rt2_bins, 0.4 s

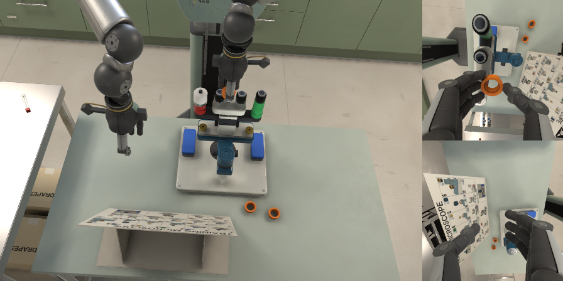R 602 -227 388, 1 0 -100, -100 0 -1, 45, tips 0 -32 145, 23 31 146, 0 31 146, -23 31 147. L 424 31 403, -2 -1 -100, 100 0 -2, 36, tips 0 26 145, 23 -21 146, 0 -27 147, -23 -21 146. Base. Camera 1100 -31 1182, -54 2 -84, -4 100 5

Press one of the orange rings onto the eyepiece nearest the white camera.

0 128 128 128 128 128 128 163 128 128 128 128 128 128 128 128 128 128 128 128 106 112 120 128 128 128 213 128 128 128 128 128 128 128 128 128 128 128 128 128 128 128
